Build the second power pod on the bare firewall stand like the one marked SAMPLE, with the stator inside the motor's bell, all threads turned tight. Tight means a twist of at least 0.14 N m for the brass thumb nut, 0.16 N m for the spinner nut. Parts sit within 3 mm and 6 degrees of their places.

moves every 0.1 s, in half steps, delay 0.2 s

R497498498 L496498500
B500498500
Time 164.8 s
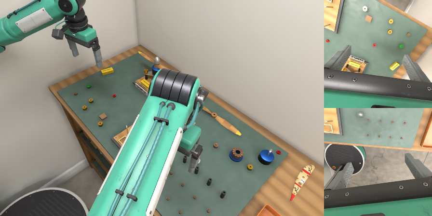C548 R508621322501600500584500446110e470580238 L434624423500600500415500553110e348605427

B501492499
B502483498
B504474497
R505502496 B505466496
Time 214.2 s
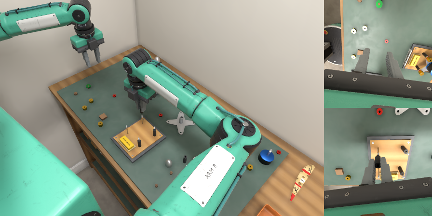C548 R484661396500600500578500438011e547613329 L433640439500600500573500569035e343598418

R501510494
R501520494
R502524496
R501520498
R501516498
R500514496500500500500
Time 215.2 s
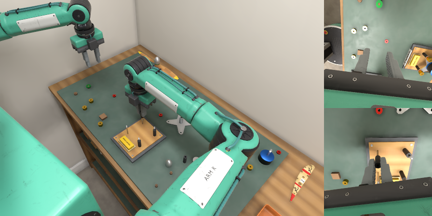C548 R484668396500600500578500438011e547618328 L432640439500600500573500569035e343598418

hold
R501502498
R499496497
hold
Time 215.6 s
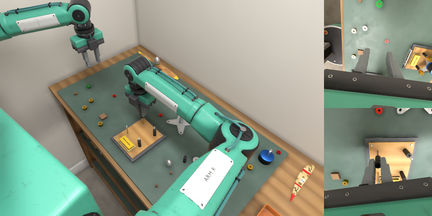C548 R484668396500600500578500438011e547618328 L433640439500600500573500569035e343598418

hold
R500502496
R502506496
R501506498
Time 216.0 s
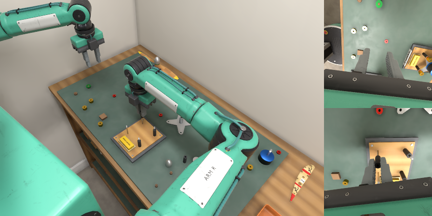C548 R484668396500600500578500438011e547618328 L433640439500600500573500569035e343598418

hold
hold
hold
R500510496
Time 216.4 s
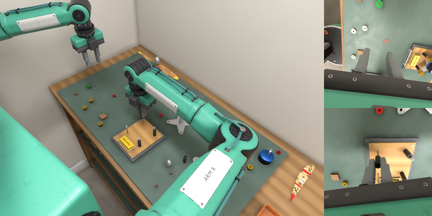C548 R484669396500600500578500438011e547618328 L433640439500600500573500569035e343598418

R500524496
R502534496
R501534498e496512500
R501528498
R499522497
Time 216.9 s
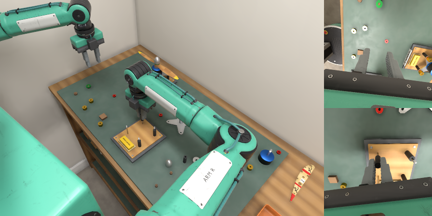C548 R484674396500600500578500438011e547621327 L433640439500600500573500569035e343598418

R502514496
R502508496500500500511
hold
hold
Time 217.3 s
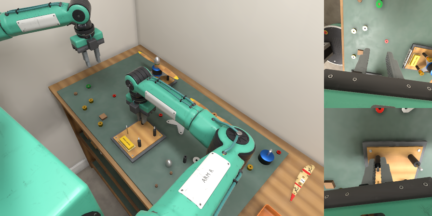C548 R484679396500600500578500438011e546622327 L432640439500600500573500569035e343598418

hold
R499498497
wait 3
R501474498
R502448496
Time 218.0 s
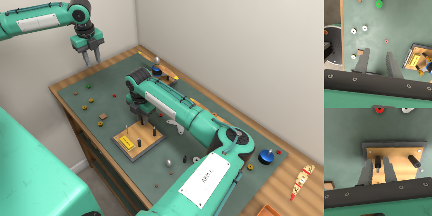C548 R484679396500600500578500438022e546623327 L433640439500600500573500569035e343598418

R505418494
R511406486500500500504
R533410465e536454480
R555432442
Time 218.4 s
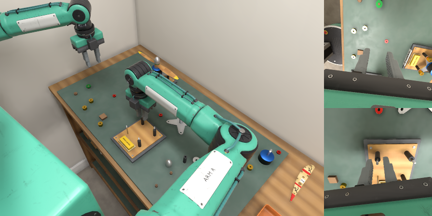C548 R485667395500600500578500438022e548616327 L433640439500600500573500569035e343598418

R574466425
R580496419
R581520417
R579530420
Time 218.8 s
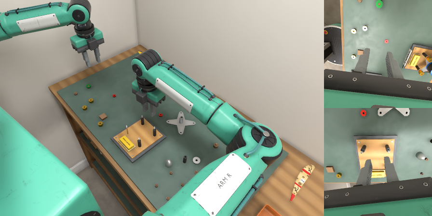C548 R496656384500600500578500438026e562612314 L433640439500600500573500569035e343598418

R576542421497498501500e555516405
R575548423
R572554426500498500500
R566554432
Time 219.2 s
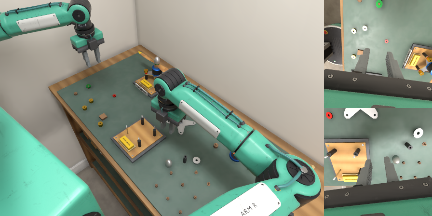C548 R513663368500600500579500438026e574616294 L433640439500600500573500569035e343598418

R550548449
R530536466
R512520484
hold
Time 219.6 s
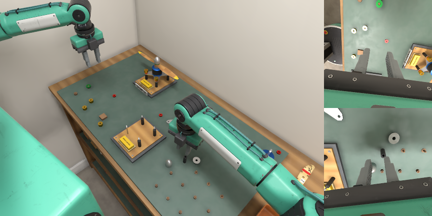C548 R525674356500600500579500439026e579620279 L433640439500600500573500569035e343598418

hold
hold
R498512499
R498524499
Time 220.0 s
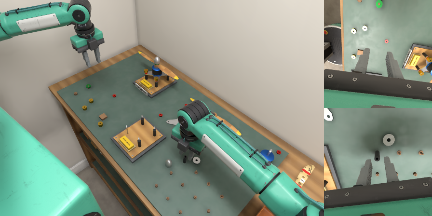C548 R526675355500600500579500439026e579620278 L433640439500600500573500569035e343598418

R498532499
R501528498
R501520498
R501512498
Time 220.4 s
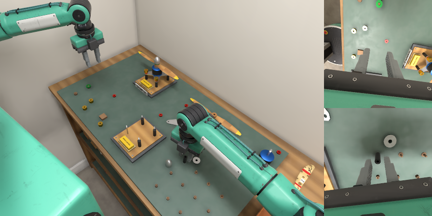C548 R525680355500600500579500439026e578623278 L433640439500600500573500569035e343598418

R499504497
hold
R499498497500500500474
hold
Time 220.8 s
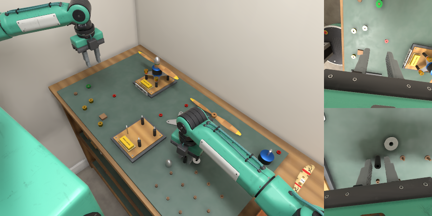C548 R526683355500600500579500439026e578624278 L433640439500600500573500569035e343598418

hold
hold
hold
hold
